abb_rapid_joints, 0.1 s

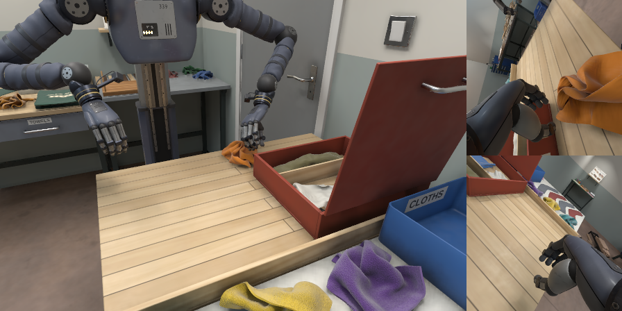R joints -6 58 -28 139 22 -58 42, 370 -189 951, 5 11 -99, 94 32 9, 28, tips 15 25 124, 21 68 126, 4 68 125, -13 69 121, -28 70 109. L joints -2 71 -42 122 46 -24 -33, 375 252 877, 40 10 -91, -27 96 -1, 38, tips 15 -20 124, 21 -73 125, 4 -74 125, -12 -74 121, -28 -76 109. Torso joints 809. Base. Camera 1165 -195 1304, -81 37 -46, 41 91 1
T_ROB_R: MoveAbsJ [-5.7,57.8,-28.2,138.5,21.8,-57.9,42.2], vmax, fine, tool0;
T_ROB_R: g_MoveTo 27.7;
T_ROB_R: Set_thumb [15.1,25.3,124.1];
T_ROB_R: Set_index [21.2,68.0,125.6];
T_ROB_R: Set_middle [3.6,68.1,125.2];
T_ROB_R: Set_ring [-12.8,68.5,121.2];
T_ROB_R: Set_little [-27.9,70.5,109.2];
T_ROB_L: MoveAbsJ [-1.8,71.5,-41.5,121.9,45.5,-23.6,-32.7], vmax, fine, tool0;
T_ROB_L: g_MoveTo 38.0;
T_ROB_L: Set_thumb [15.2,-20.2,124.4];
T_ROB_L: Set_index [20.9,-72.9,125.3];
T_ROB_L: Set_middle [4.1,-73.5,125.2];
T_ROB_L: Set_ring [-12.4,-73.8,121.2];
T_ROB_L: Set_little [-28.0,-75.5,109.2];
Set_torso [809.0];
Set_base [0.0,0.0,0.0];

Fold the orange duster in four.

T_ROB_R: MoveAbsJ [-5.6,57.8,-28.2,138.5,21.9,-57.9,42.2], vmax, fine, tool0;
T_ROB_R: g_MoveTo 27.6;
T_ROB_R: Set_thumb [15.0,25.4,124.1];
T_ROB_R: Set_middle [3.6,68.0,125.2];
T_ROB_R: Set_ring [-12.7,68.2,121.1];
T_ROB_R: Set_little [-28.0,70.8,109.4];
T_ROB_L: MoveAbsJ [-0.6,69.4,-43.8,118.9,45.3,-21.8,-36.5], vmax, fine, tool0;
T_ROB_L: g_MoveTo 37.8;
T_ROB_L: Set_thumb [15.4,-20.4,123.9];
T_ROB_L: Set_index [20.9,-72.8,125.4];
T_ROB_L: Set_middle [4.1,-73.7,125.2];
T_ROB_L: Set_ring [-12.4,-73.7,121.2];
T_ROB_L: Set_little [-28.0,-75.4,109.2];
